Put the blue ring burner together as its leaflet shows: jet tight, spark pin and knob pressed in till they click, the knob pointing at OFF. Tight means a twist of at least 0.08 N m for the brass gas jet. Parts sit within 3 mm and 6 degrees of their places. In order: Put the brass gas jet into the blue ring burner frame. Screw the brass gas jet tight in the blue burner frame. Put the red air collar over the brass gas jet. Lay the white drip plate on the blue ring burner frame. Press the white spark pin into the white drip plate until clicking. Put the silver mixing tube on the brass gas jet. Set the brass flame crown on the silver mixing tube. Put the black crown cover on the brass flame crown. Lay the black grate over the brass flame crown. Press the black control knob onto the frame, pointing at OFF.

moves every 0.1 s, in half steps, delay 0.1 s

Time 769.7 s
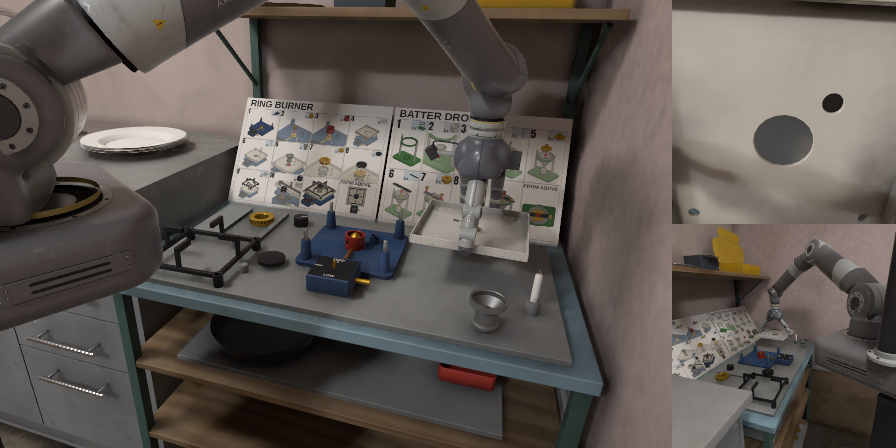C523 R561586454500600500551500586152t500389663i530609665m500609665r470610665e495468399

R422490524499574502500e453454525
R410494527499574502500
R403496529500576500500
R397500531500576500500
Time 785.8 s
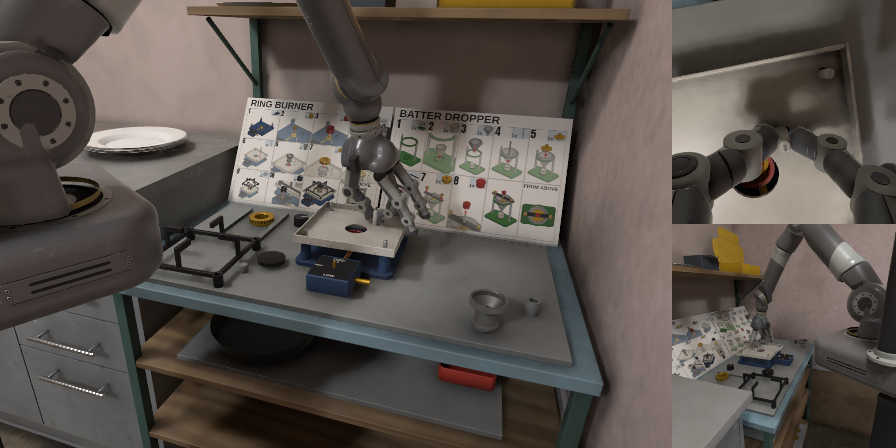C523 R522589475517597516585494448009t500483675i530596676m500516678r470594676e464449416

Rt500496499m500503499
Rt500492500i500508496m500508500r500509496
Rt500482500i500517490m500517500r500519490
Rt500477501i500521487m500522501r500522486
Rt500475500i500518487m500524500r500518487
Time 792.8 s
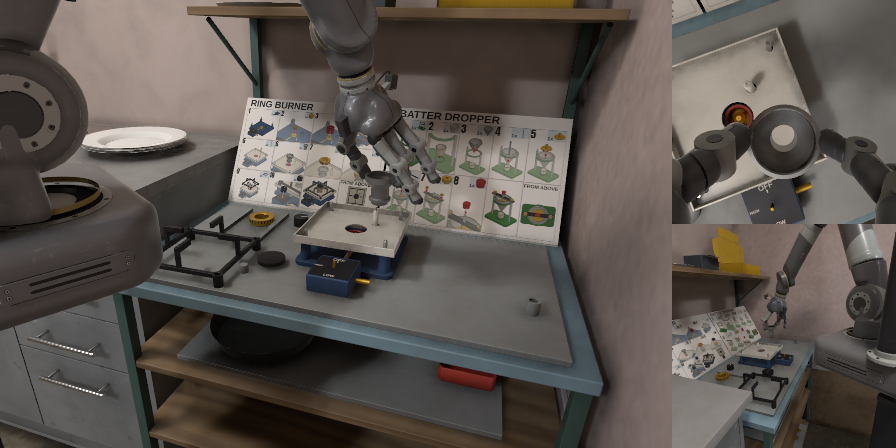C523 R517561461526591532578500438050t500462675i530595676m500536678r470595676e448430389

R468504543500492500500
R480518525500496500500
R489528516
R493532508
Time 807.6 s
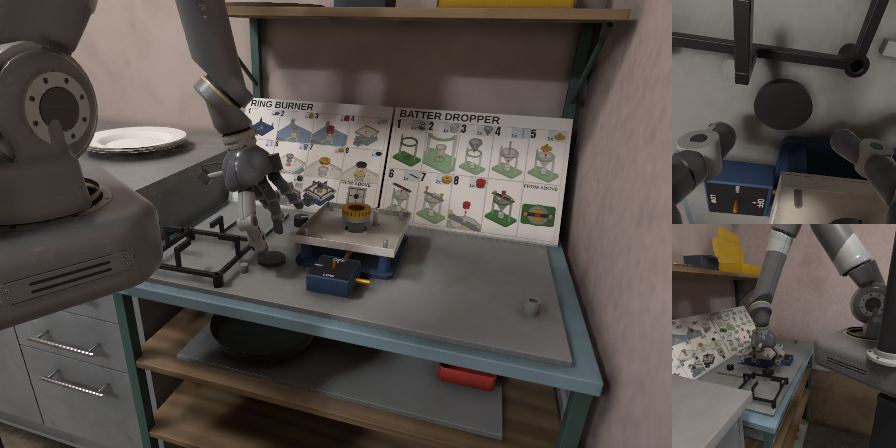C523 R469595456526597495519500598076t500449676i530625657m500548678r470624657e439439417

R499512498t500501500
R499526498t500505500i500498502m500493500r500499502
R498536499t500502500i500499500m500498500r500501500
R498540499t500506500i500498501m500491499r500497502
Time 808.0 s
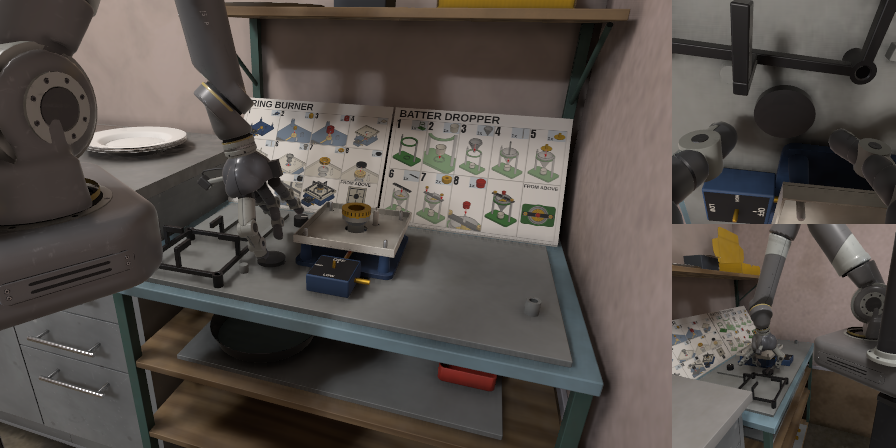C523 R468600455526597495520500598070t500452676i530624658m500545678r470625657e439442421

R500534500t500500501i500501499m500501500r500500499
R500522500t500499500i500505496r500501499
R500510500i500505496
Rt500499500i500503497
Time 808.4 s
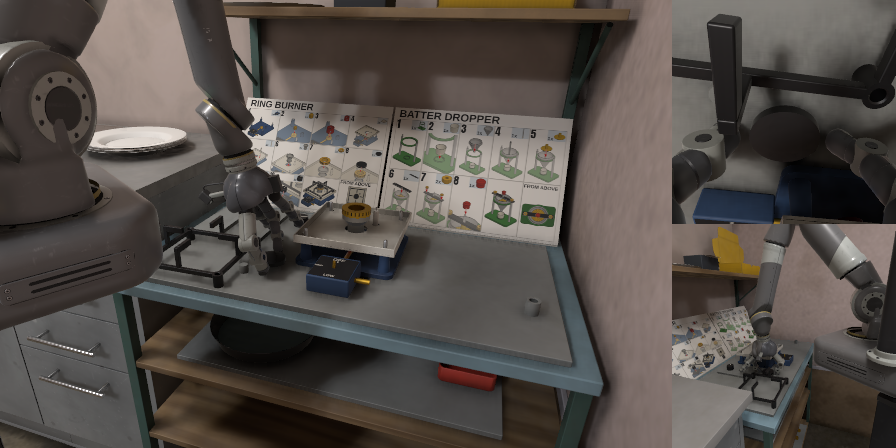C523 R468605455526597495520500598069t500452676i530624658m500545678r470625657e438446426

hold
Ri500502498m500502501
Rt500504500i500502498m500496501
Rt500512500m500488500
Rt500512500
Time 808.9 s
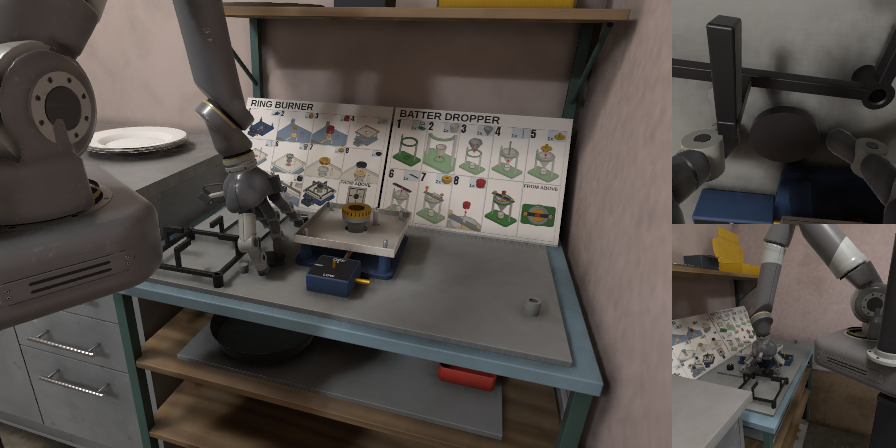C523 R468605456526597495519500598067t500454676i530622659m500544678r470625657e438446426

Rt500501500m500498500
Rt500509498i500501499m500487497r500497503
Rt500518495i500498502m500473491r500493506
R500498500t500526493i500494505m500464487r500493506
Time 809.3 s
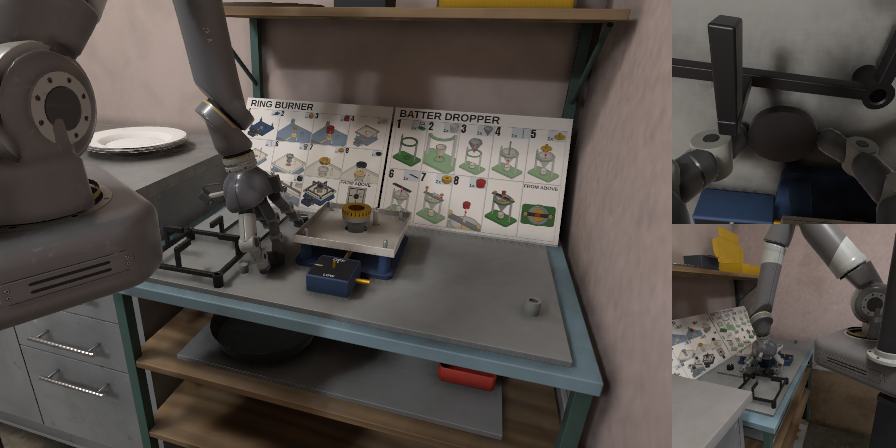C523 R468605455526597495519500598051t500460675i530620661m500534677r470622660e438446426

R502488501i500492506r500492506
R500472500t500527492i500492506m500464487r500492506
R500446500i500494504r500492506
R501426498i500494504r500492505
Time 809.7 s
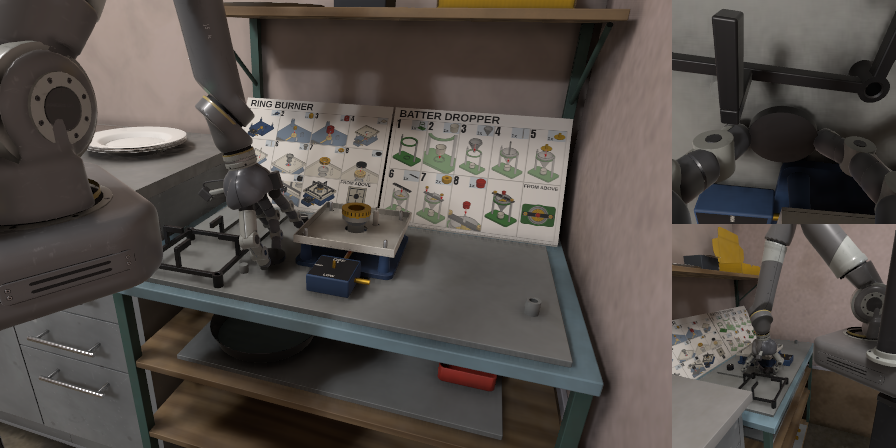C523 R468601456526597495519500598049t500462675i530612667m500534677r470613666e439441420

R504418499t500526493i500494504r500492505
R511420503i500494504r500492505
R528432511499496502500r500492504
R545444516499488502500
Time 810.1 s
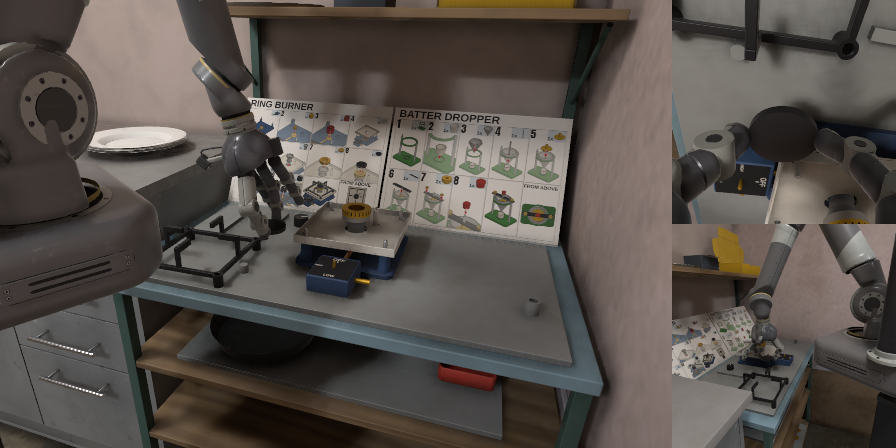C523 R471582457526597496518499598049t500462675i530604672m500534677r470602673e438433406

R559460520499474502500
R566474522499460502500r500495502
R580484526500454500500
R588492528500454500500
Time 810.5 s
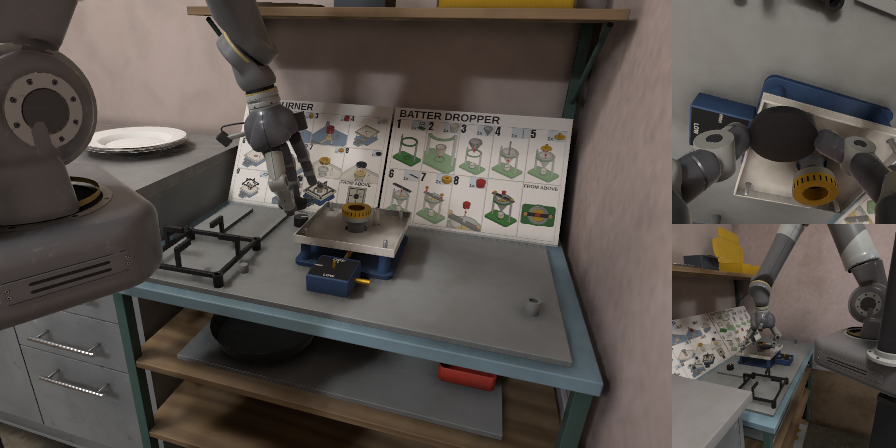C523 R484575461525597501495500600049t500462675i530604673m500534677r470597675e444433401

R593496530500454500500
R593498530501456498500
R582500527503462497500
R563502521503470497500
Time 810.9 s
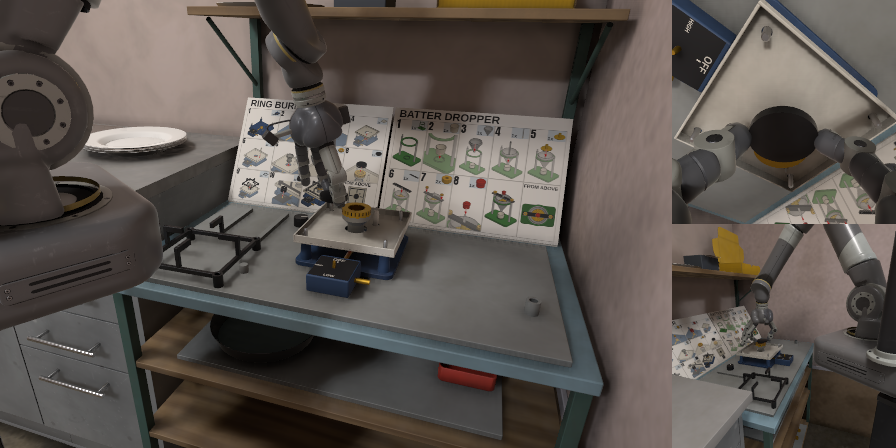C523 R504575468523597509462500593049t500462675i530604673m500534677r470595676e457437401

R536508511501482496500
R515514505501494498500
R502510501
hold
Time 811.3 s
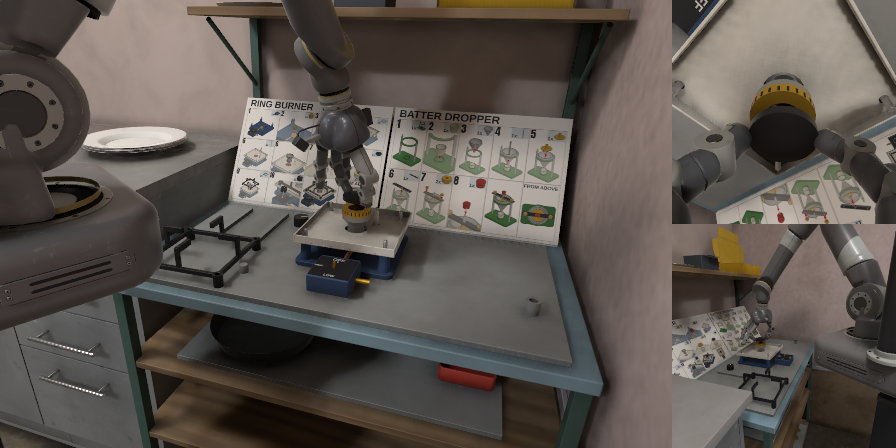C523 R511577470523597512452500588049t500462675i530604673m500534677r470595676e462439401

hold
hold
R498504499499500498500
R498510499
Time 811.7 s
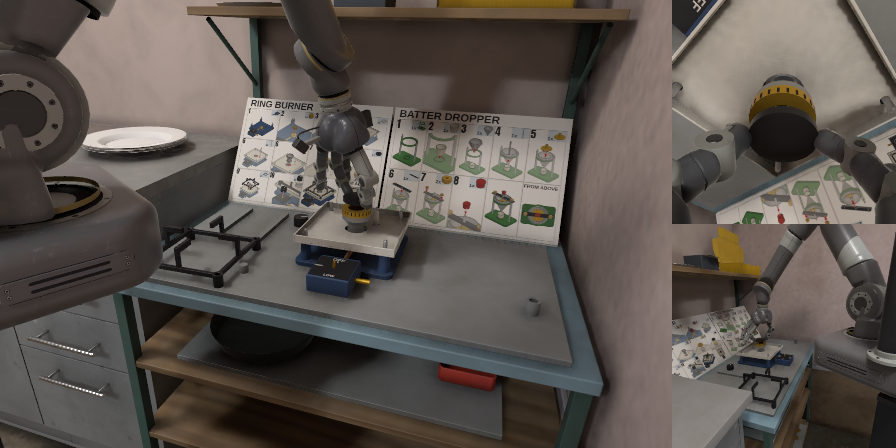C523 R511577470523596513452500588049t500462675i530604673m500534677r470595676e461439402

R498512499
R501510498
R500510500
R498508501
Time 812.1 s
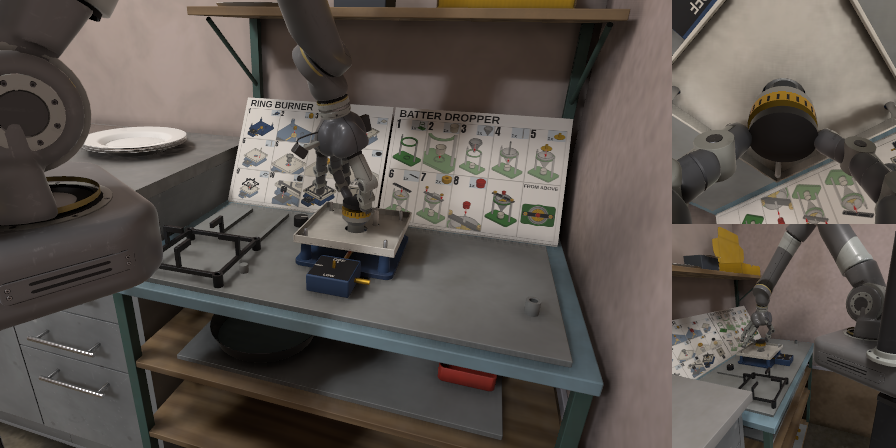C523 R511580470524596512452501588049t500462675i530604673m500534677r470595676e462440404

R500504500
hold
hold
hold
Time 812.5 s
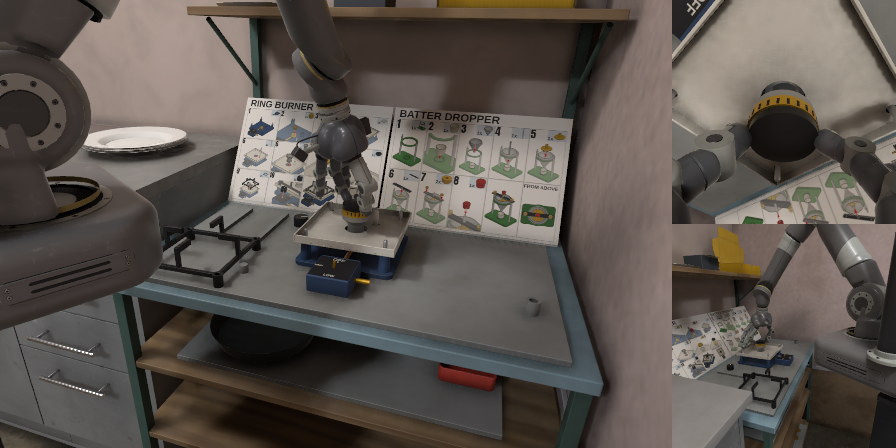C523 R511581470524596512452501588052t500460676i530604673m500536677r470595676e462441404

R500502500t500513497m500481495
Rt500499500m500499500
Rt500498500m500501500
Rt500498500m500502500
Rt500497500m500503500
Rt500492500i500506496m500508500r500509496
Rt500491500i500511492m500508500r500517491
Rt500495500i500515489r500517490
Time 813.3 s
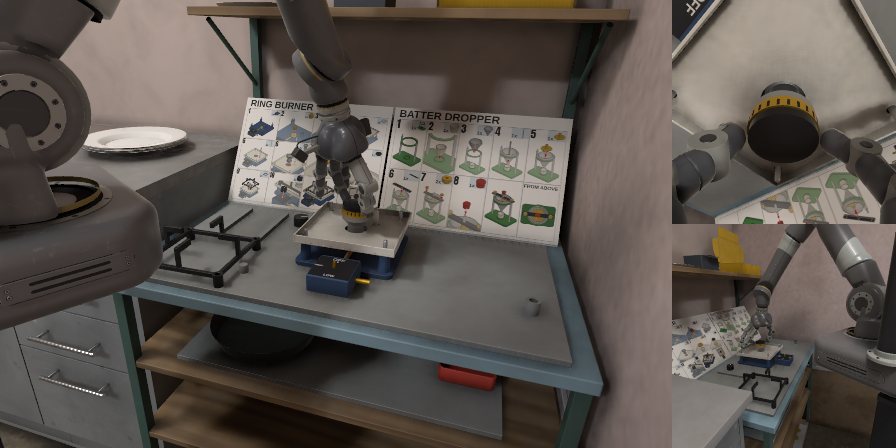C523 R511581470524596512452501588068t500453676i530611668m500544677r470607670e462441404

Ri500512491r500516489
Ri500510492r500514490
R500492500i500506495r500510492
R500480500i500504496r500506495
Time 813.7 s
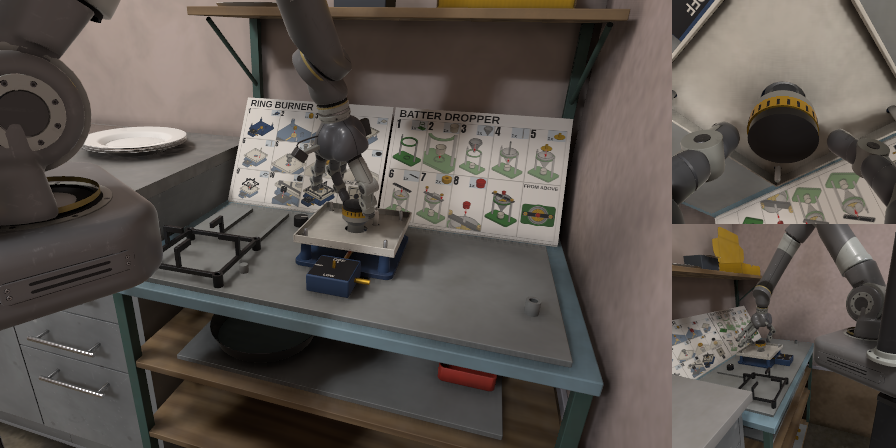C523 R511580470524596512452501588070t500452676i530623659m500545677r470622660e462440404

R488468498502506501500
R470464497504518501500r500504496
R447474495510536503500r500503497
R425490494515554507500r500503497
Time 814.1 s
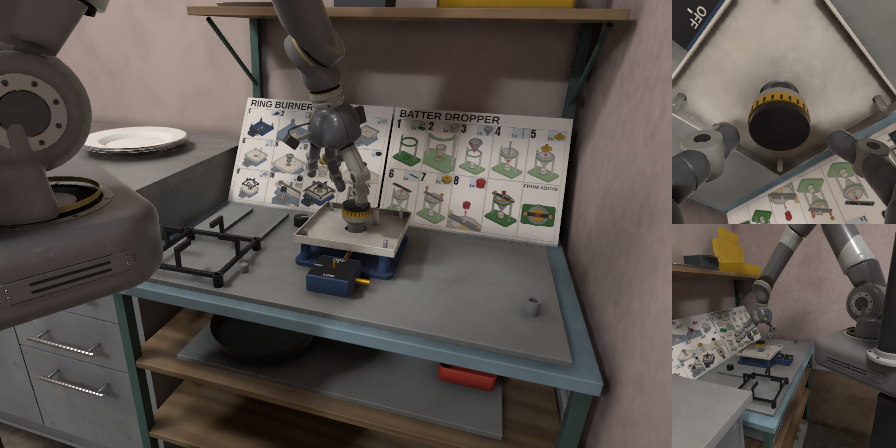C523 R504574469525596513466497594070t500452676i530624657m500545677r470622659e455436401

R411502492518562510500r500504496
R409506491519562508500
R411506490519562508500
R412506492518562510500
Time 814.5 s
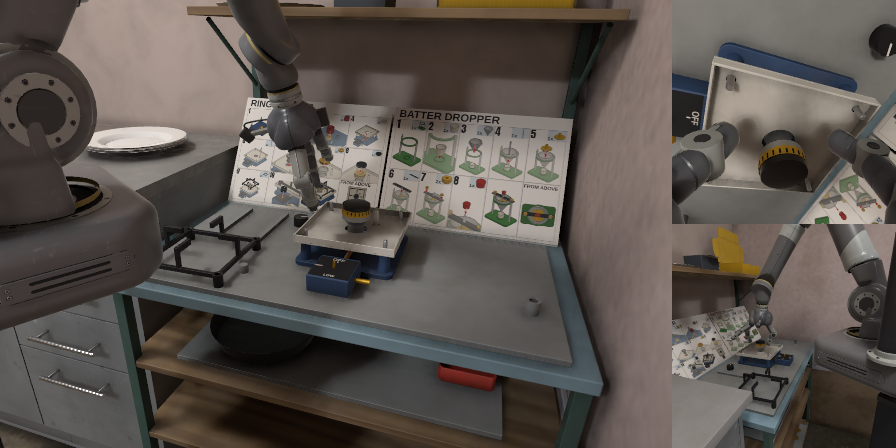C523 R485575467526596514513482597070t500452676i530624657m500545677r470622659e441432401

R412508492518560510500r500503497
R415508491516558509500
R417506492516558511500r500504496
R419506492516556509500
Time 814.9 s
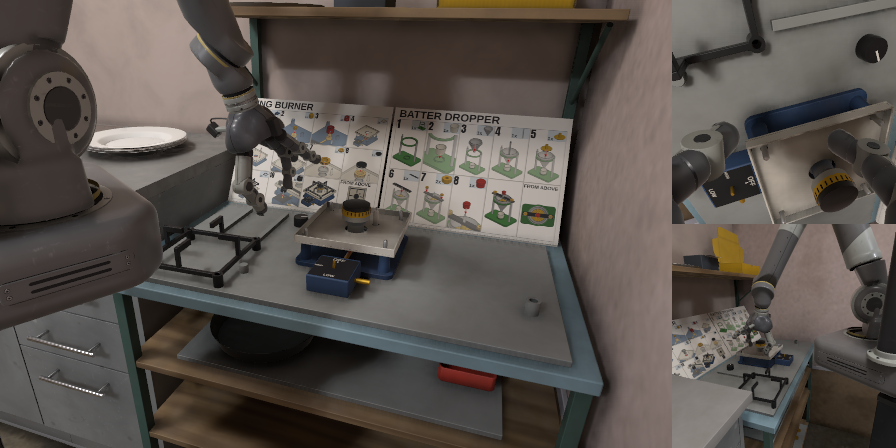C523 R466576466526595515556472578070t500452676i530624657m500545677r470622660e429430401

R417506492518556510500r500503497
R417506492518556510500
R417508492517558512500
R415508491517558512500
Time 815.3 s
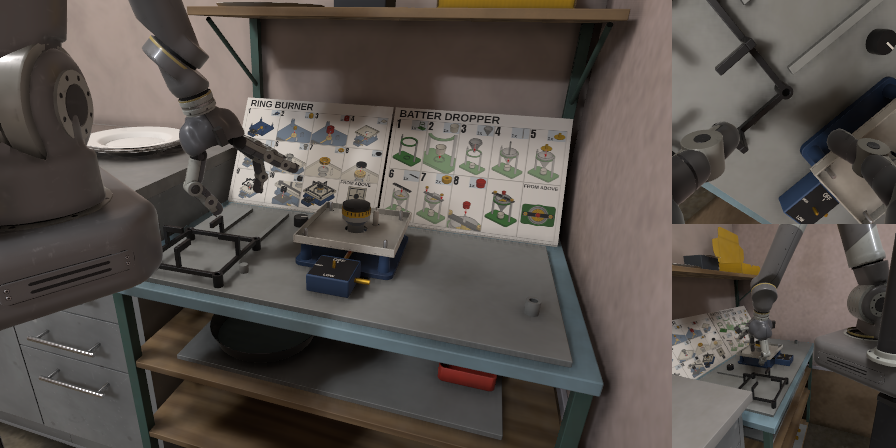C523 R447578464526595517585469542070t500452676i530624657m500545677r470621661e419429400

R415506491517558512500r500503497
R413506491517560512500e464500495
R413508491517560512500
R423508493517554512500r500503497
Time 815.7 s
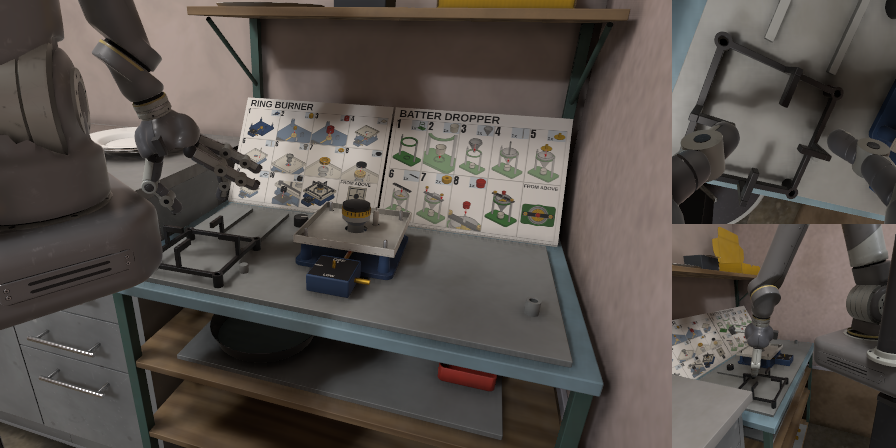C523 R426579462526595519596475490070t500452676i530624657m500545677r470619662e409429399

R435510493514546510500
R462518495508528507500r500503497
R485524500r500506494
R496516499
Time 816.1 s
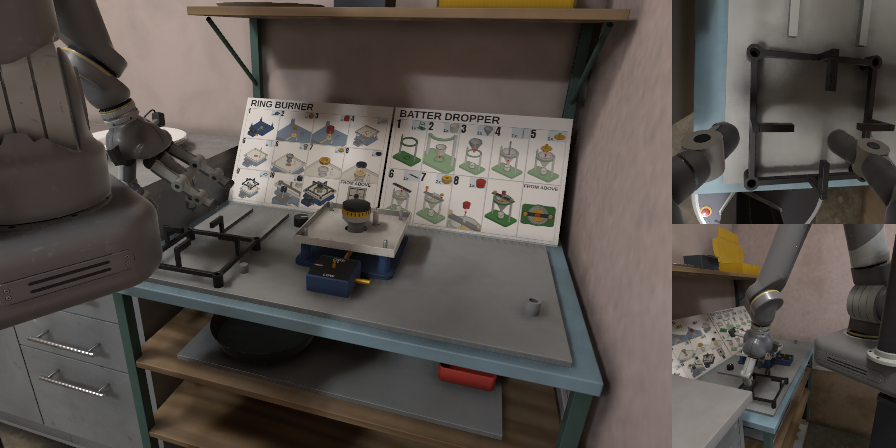C523 R419583461527594519594479472070t500452676i530624657m500545677r470618663e402431401

hold
R501500498
hold
R500502500t500504500m500496500
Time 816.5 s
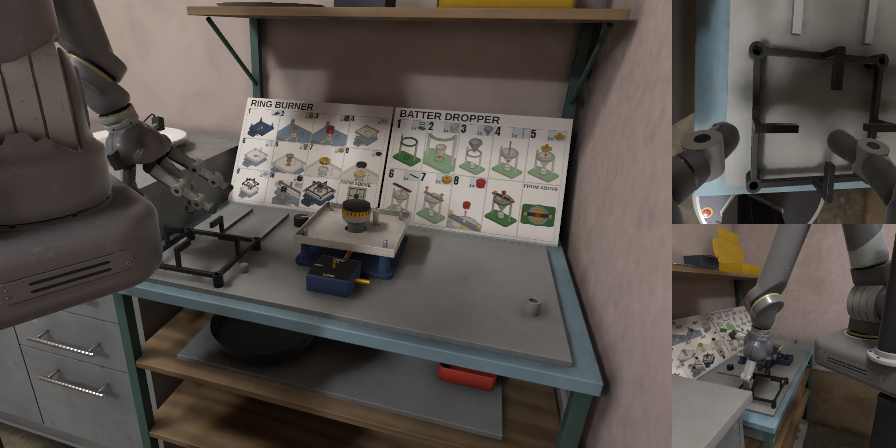C523 R418584461526595519594480473070t500452676i530624657m500545677r470619662e402431401

R502512501t500505500
R501524502t500501500m500499500
R499536504t500507499i500498503m500490499r500504496
R499540502t500502500i500501500m500498500r500506495
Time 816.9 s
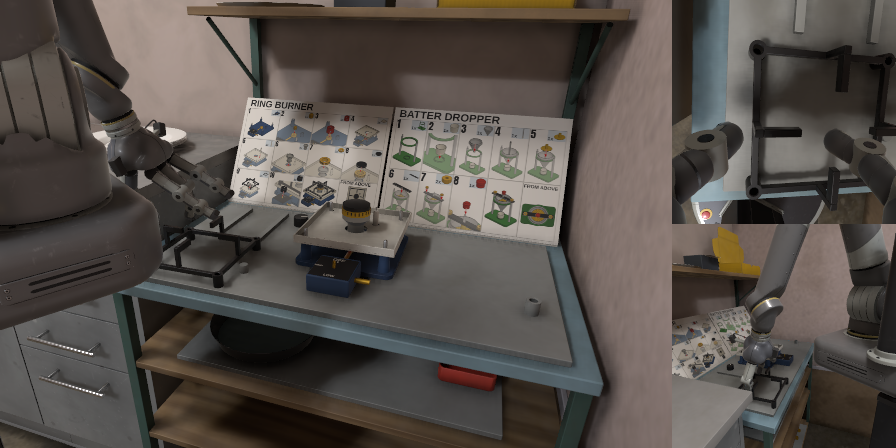C523 R418589462526595519594479473062t500456675i530624657m500541677r470619662e398434406

R501534498t500507499i500498502m500490499r500504496
R500522500t500499501i500501499m500503501r500505496e469518514
R500510500r500503497
hold
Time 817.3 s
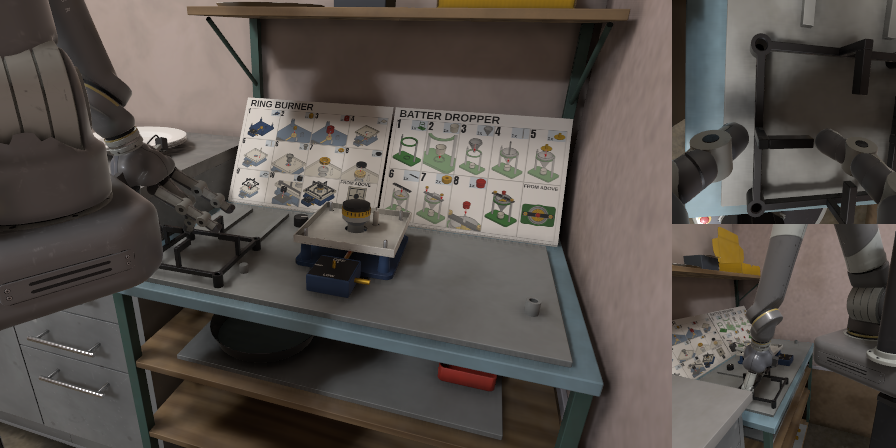C523 R418594462526595519594480473057t500458676i530624657m500539678r470624658e392438410

Rt500499500
hold
Rt500505500m500496500
Rt500512500m500488500
Rt500512500m500488500
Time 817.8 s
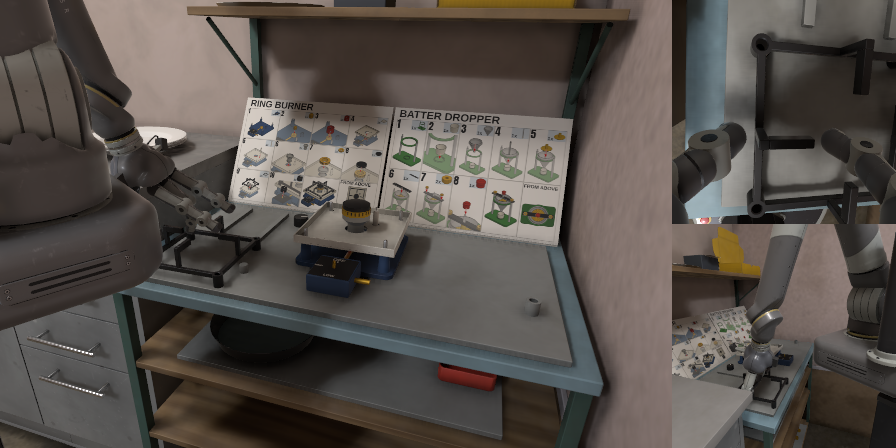C523 R418594462526595519594480473051t500462676i530625657m500536678r470625657e392438410

Rt500504500m500497500
Rt500504498i500497502m500492497r500498502
Rt500513495i500493506m500477492r500493506
Rt500522492i500493506m500465486r500493506
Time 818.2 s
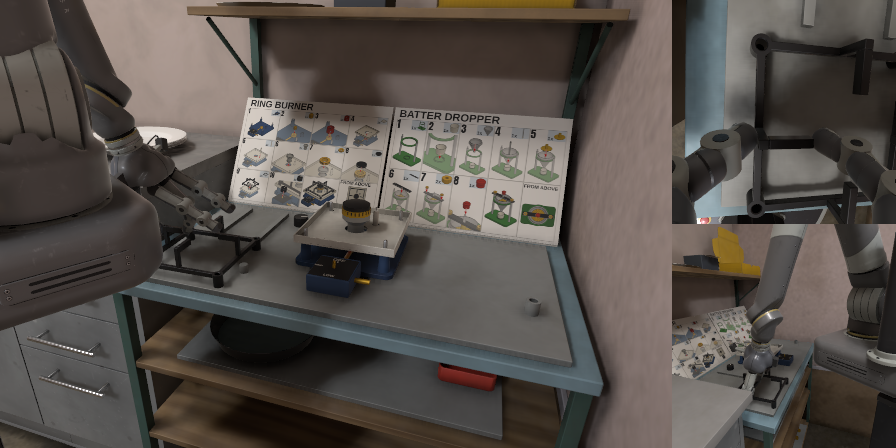C523 R419594462526595519594480473040t500468675i530622659m500531677r470622659e392438410

Rt500522492i500492506m500465486r500492506
R500496500t500523492i500492506m500464485r500492506
R502484501i500492505r500492506
R512468502i500492505r500492505
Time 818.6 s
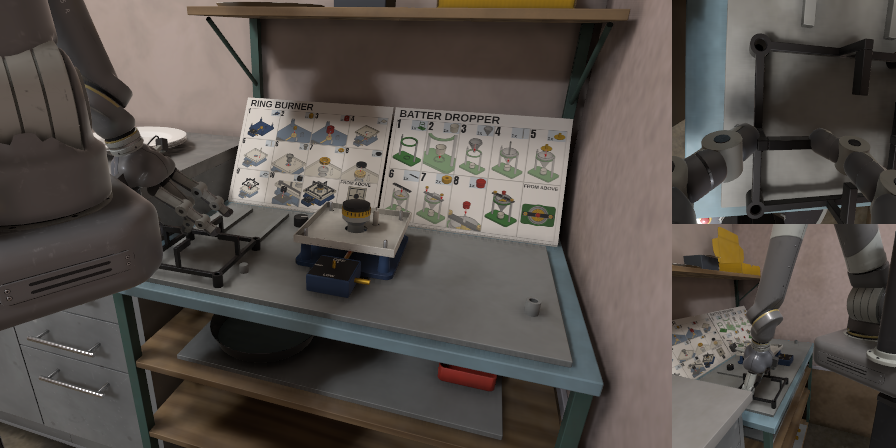C523 R419594462526595519594480473038t500469675i530613666m500530677r470613666e393437409

R539452503i500492505r500492505
R566442509i500492505m500463485r500492505
R584432513499502498500i500492505r500492505
R590430514i500491504r500493504
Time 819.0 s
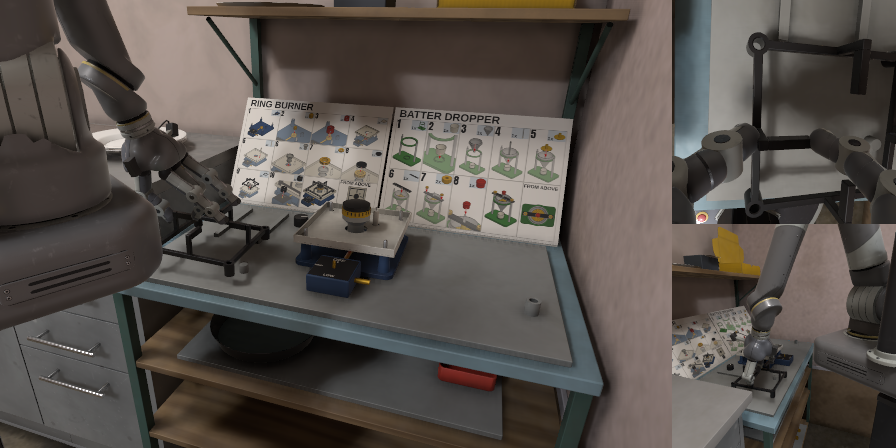C523 R429583463525595520594481473038t500469675i530603672m500530678r470604672e408430401

R590430514499502496500
R589432516i500495502
R589432516
R590434514
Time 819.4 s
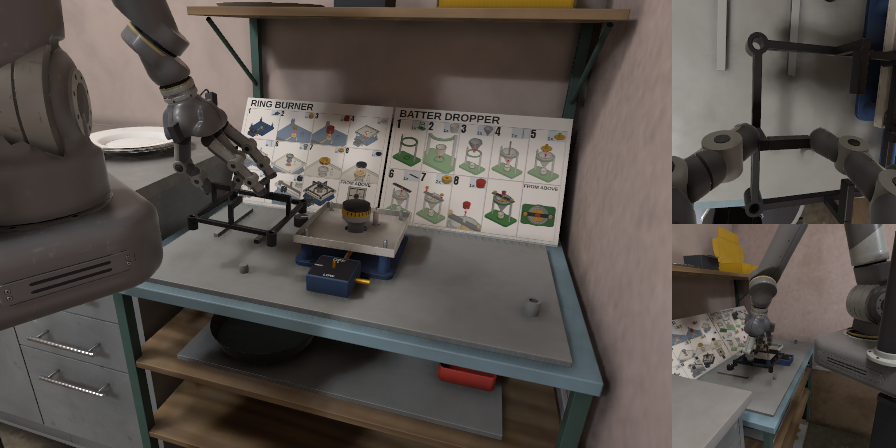C523 R451567467526595519594480472038t500469675i530595676m500530678r470598675e419426391

R590434514497502495500
R590434514
R587434516
R590432514
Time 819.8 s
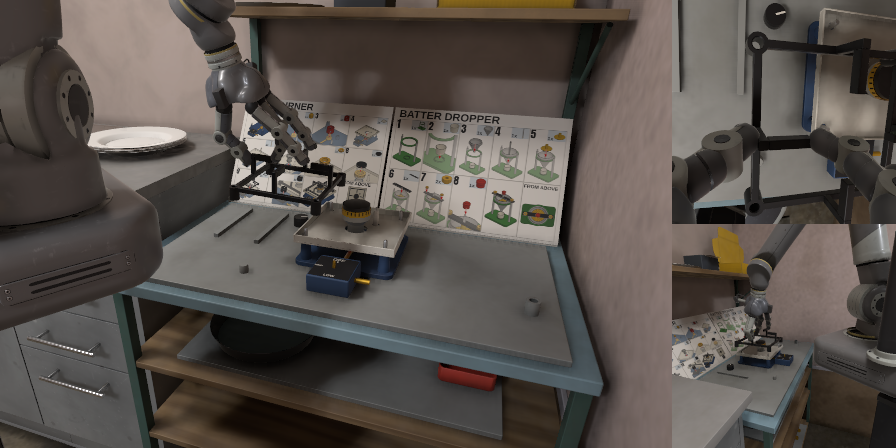C523 R469555470526595518593480471038t500469675i530594676m500530678r470598675e424425386

R592436515500502494500
R588444514
R572468511
R556494508
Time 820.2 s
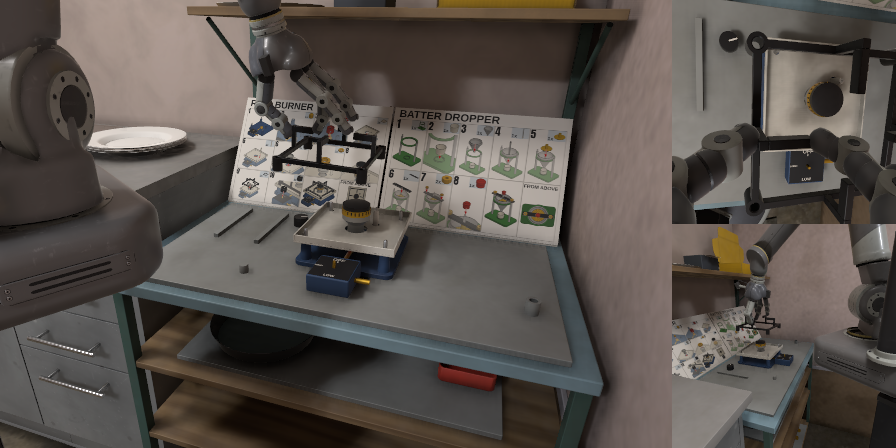C523 R488542473528594518593479470038t500469675i530594676m500530678r470598675e427426388

R536514507
R522522504
R510528501
R506530500
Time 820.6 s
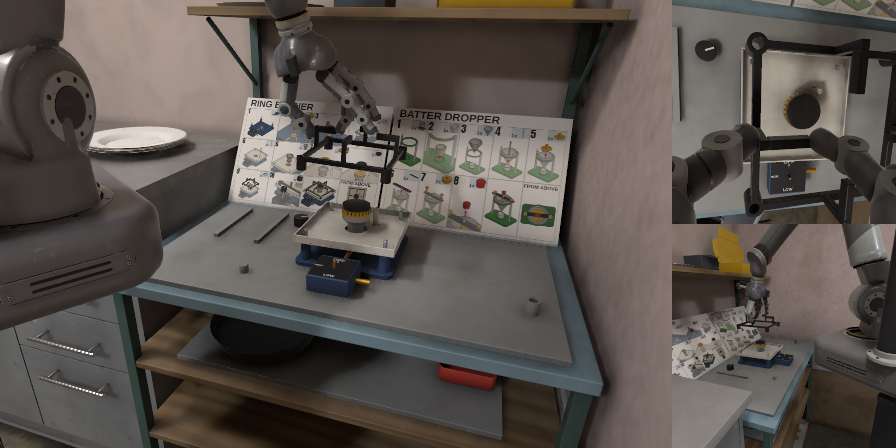C523 R495546474528594518593478470038t500469675i530594676m500530678r470598675e429427394

R502532499
R500532500
R501532498
R501530498
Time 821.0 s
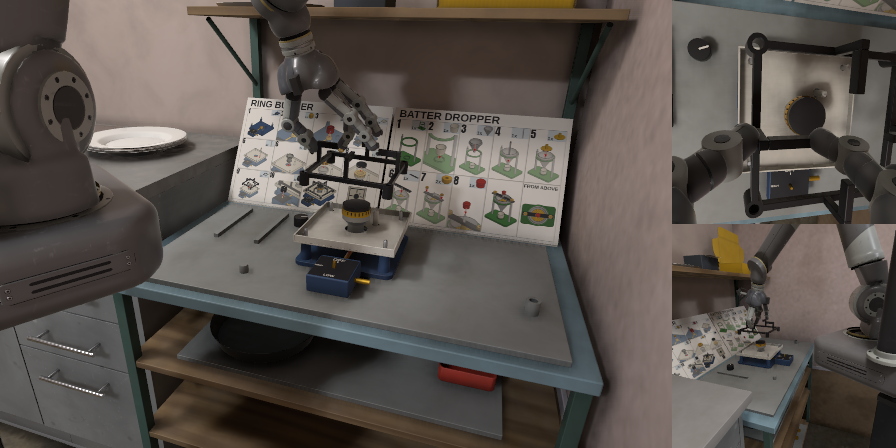C523 R496555475528594518593478470038t500469675i530594676m500530678r470598675e430429399

R500532500
R498532499
R499530498
R501530498
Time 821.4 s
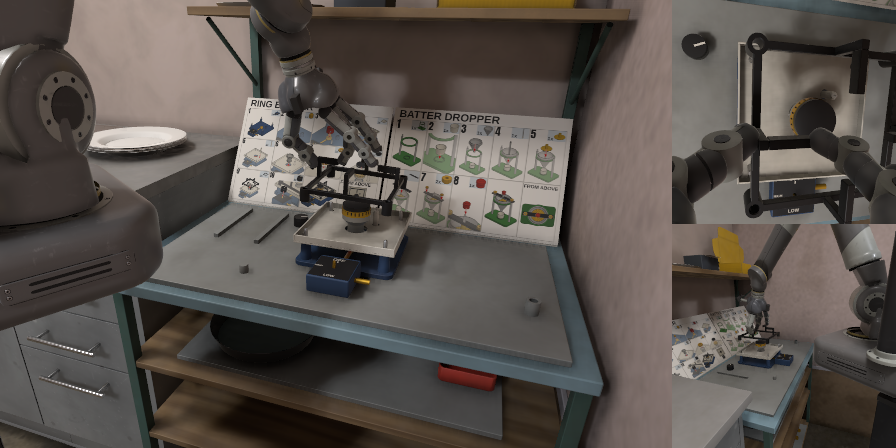C523 R496562475528594518593478470038t500469675i530594676m500530678r470598675e432431404

R501532498
R500532500
R500526500
R499520498
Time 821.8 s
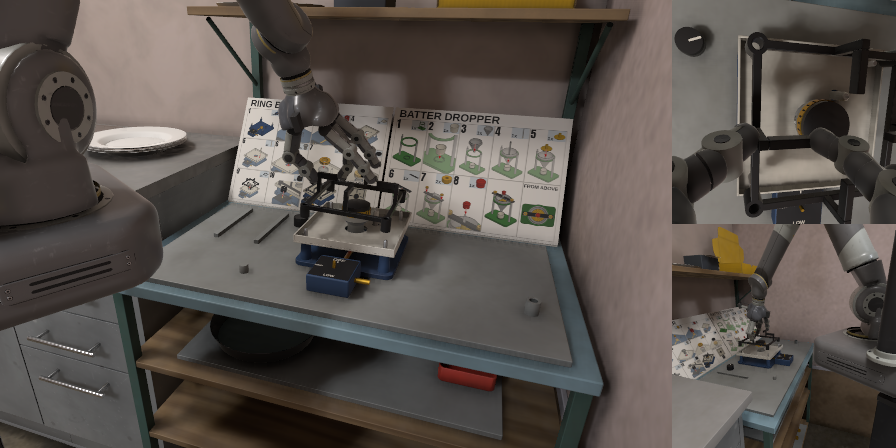C523 R496571475528594518593478470038t500469675i530594676m500530678r470598675e434434409

R499510498t500523493m500462483r500499500
hold
hold
Rr500498501
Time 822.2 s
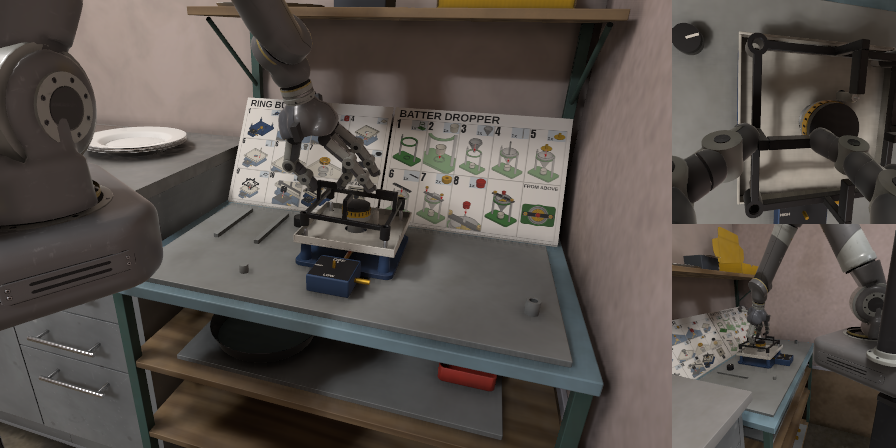C523 R496573474528594518593478470038t500469675i530594676m500530678r470597675e434434410

R501498498499500496500
R500502500498500493500
R500506500496500493500
R500506500
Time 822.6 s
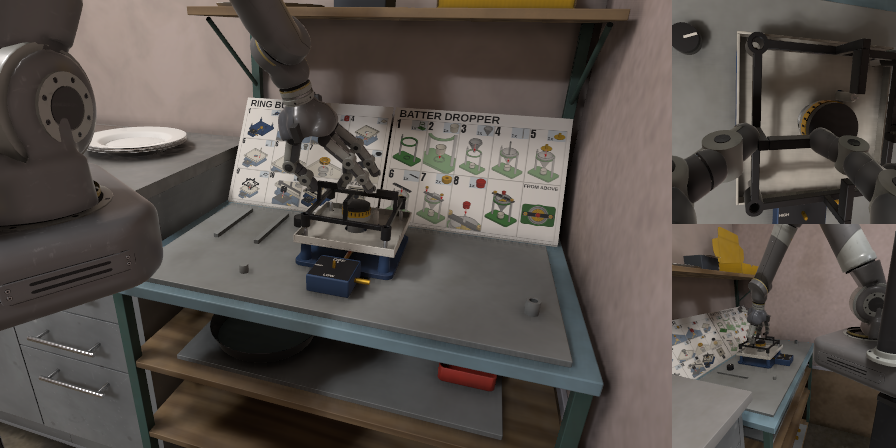C523 R496574474530594517592476470038t500469675i530594676m500530678r470595676e433435412

R500506500499500496500
R501508498
R501510498
R501508498
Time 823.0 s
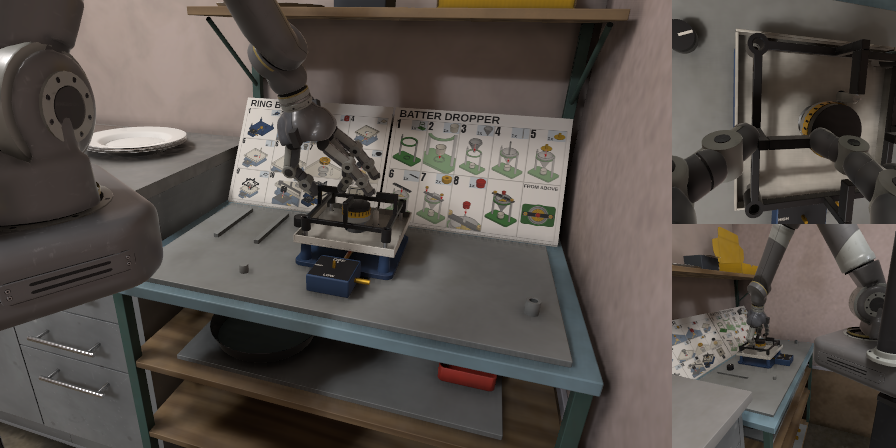C523 R496577475531594517592475470038t500469675i530594676m500530678r470595676e432437414

R501508498
R500508500
R500506500
R500502500
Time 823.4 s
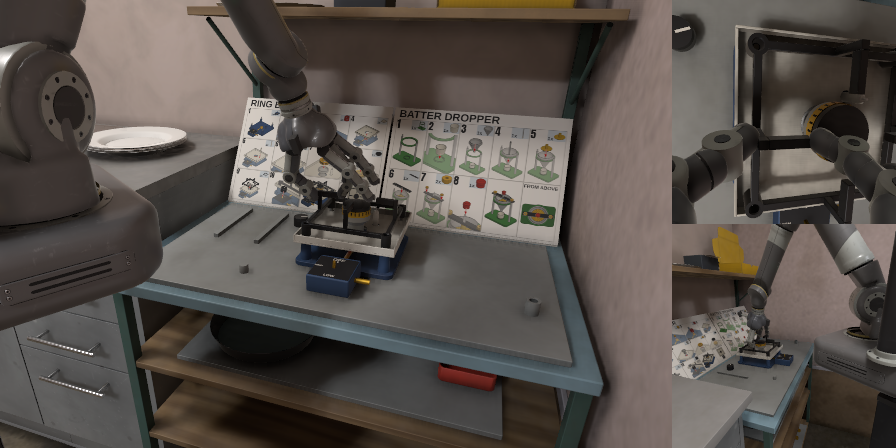C523 R496579475531594517592475470038t500469675i530594676m500530678r470595676e433438416

R499498498
hold
hold
R500498500500500500500t500517495m500471488
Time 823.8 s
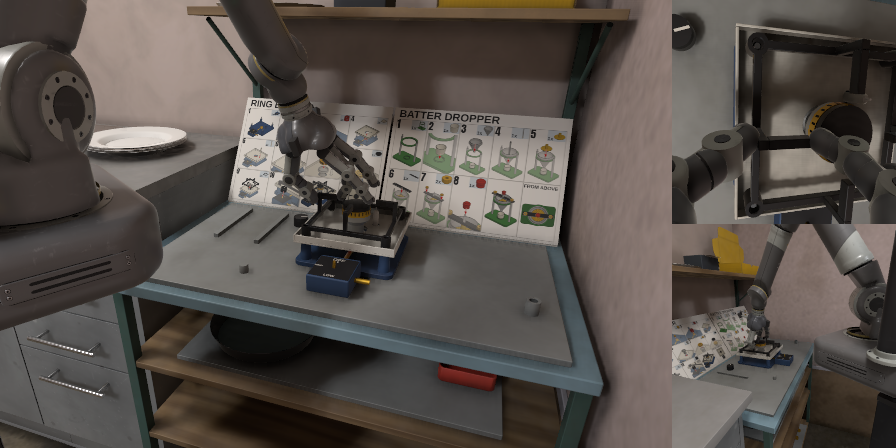C523 R496579474531593517592475470038t500469675i530594676m500530678r470595676e433438416

Rt500506499m500490497
Rt500499500m500501500
Rt500498500m500502500
R501498498t500498500m500503500
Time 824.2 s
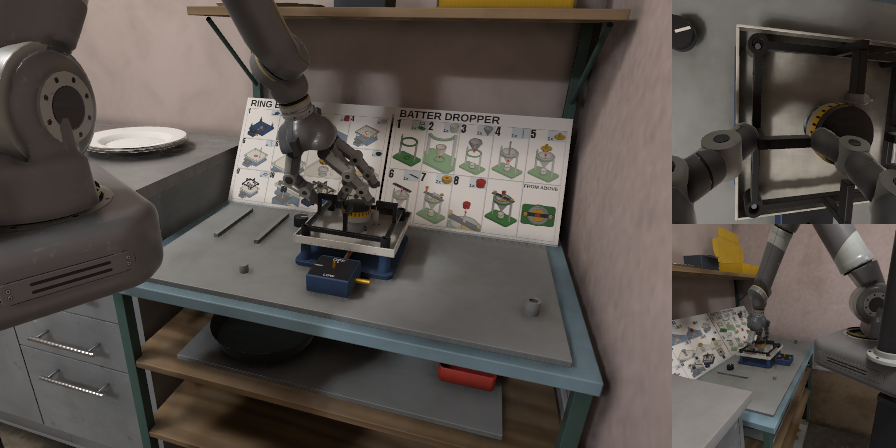C523 R496579475531594517592475470043t500466675i530594676m500532678r470595676e434438416

Rm500502500
hold
Rt500499500
R500498500t500499499
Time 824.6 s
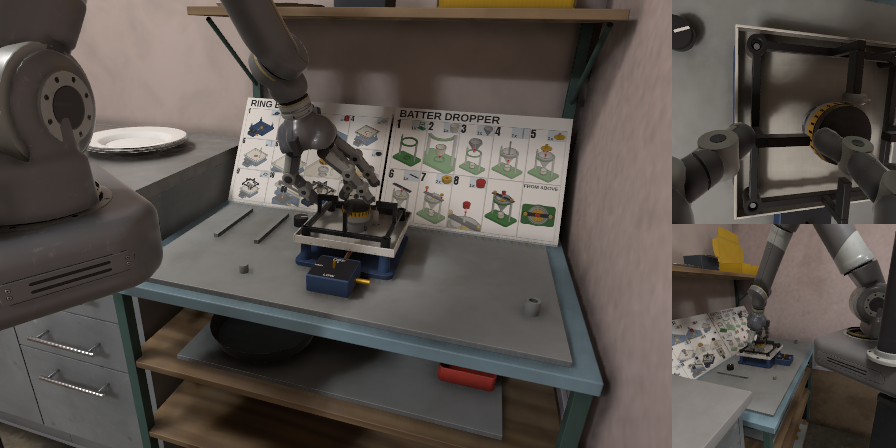C523 R496579474531594517592475470046t500465675i530594676m500534678r470595676e433438416

R500488500
R499472502
R493458508t500500501i500513493m500501500r500513493
R488452519498496499500i500520489r500517491
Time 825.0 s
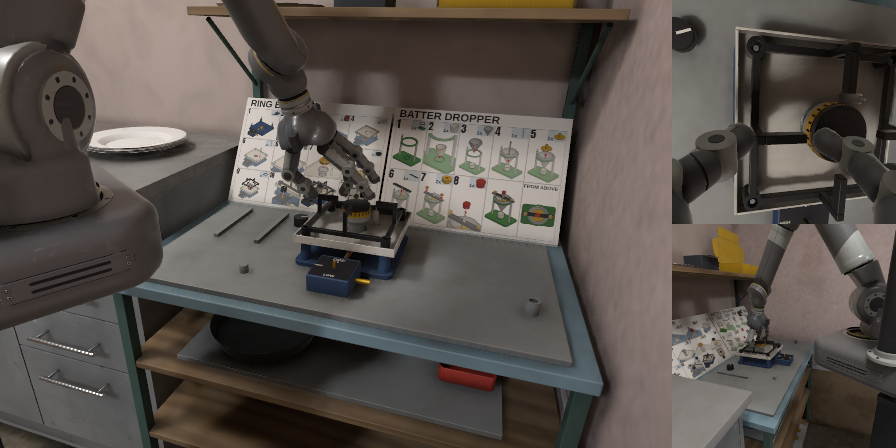C523 R496575475531593517592475470046t500464675i530595676m500534678r470596676e432435413

R486472525492472493500t500499501i500518490r500518489
R486498525483446488500i500514491r500513491
R487514523477432487500i500511491r500509493
R488514526477426485500i500509493r500509492
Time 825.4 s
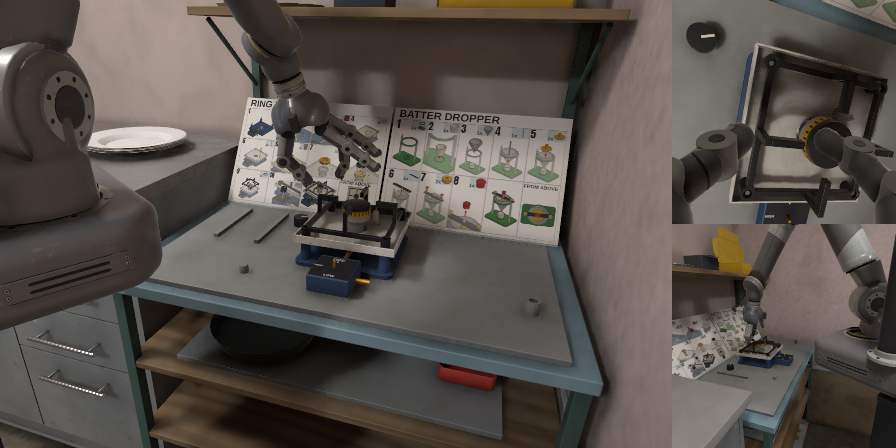C523 R493571480532593517595468499048t500464676i530617663m500535678r470617664e431435413

R486516527475422484500
R484520526475422484500
R483524530475424484500
R481526534475424484500
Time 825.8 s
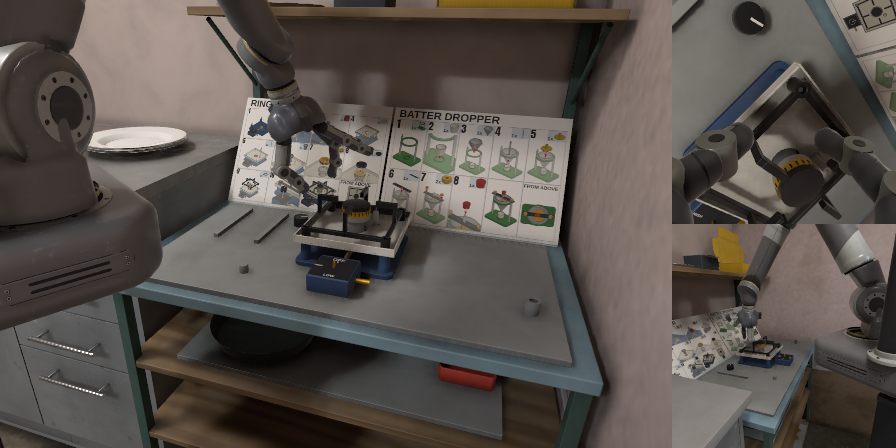C523 R489576487532593519567463564048t500464676i530624658m500535678r470620662e434438416

R479528534475424484500i500501499
R479530534475424484500
R481530536476424482500
R481530534476426482500
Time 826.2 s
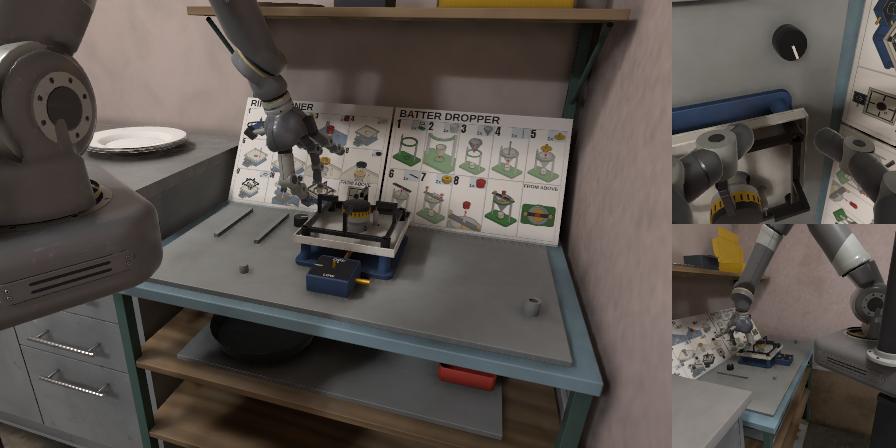C523 R485581494532593520521473594048t500464676i530624658m500535678r470619662e437443423

R479528535476424482500
R479528534478426483500
R483526530480432484500
R487526523481442486500
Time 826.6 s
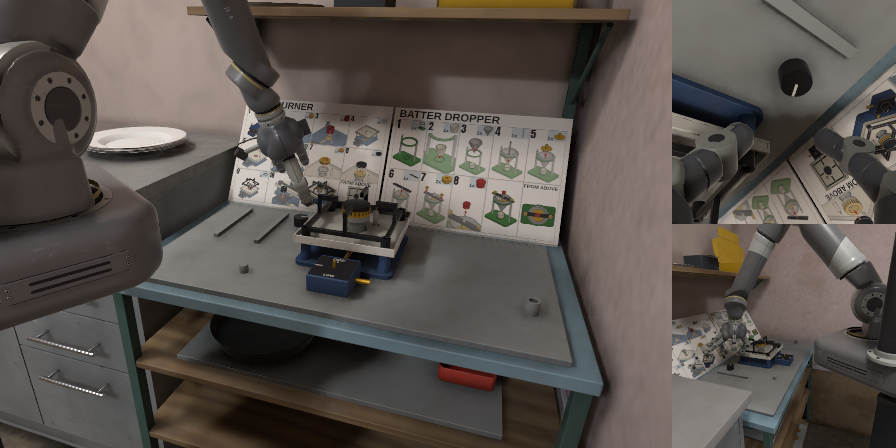C523 R481588502533592522463491593048t500464676i530623658m500535678r470619662e439448428

R493526515490466493500
R496526505497490497500
R498516501
hold
